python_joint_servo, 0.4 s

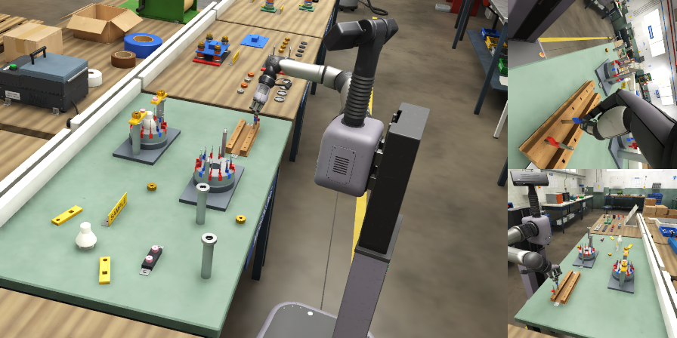R joints 113 76 66 80 -45 -82 -107, 467 -340 91, 26 5 -97, -19 98 0, 0, tips 12 31 104, 14 45 106, 5 37 61, -9 34 55. Torso joints 722. Base. Camera -157 1504 1000, 27 -82 -51, -92 -37 11
arm.servo_j([1.970, 1.335, 1.145, 1.402, -0.793, -1.435, -1.860])
arm.gripper.move(0.000)
arm.move_thumb(0.012, 0.031, 0.104)
arm.move_index(0.014, 0.045, 0.106)
arm.move_middle(0.005, 0.037, 0.061)
arm.move_ring(-0.009, 0.034, 0.055)
torso.move(0.722)
base.move(0.000, 0.000, 0.000)

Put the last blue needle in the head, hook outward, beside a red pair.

arm.servo_j([2.038, 1.310, 1.167, 1.590, -0.760, -1.485, -1.807])
arm.move_thumb(0.013, 0.033, 0.104)
arm.move_index(0.014, 0.044, 0.105)
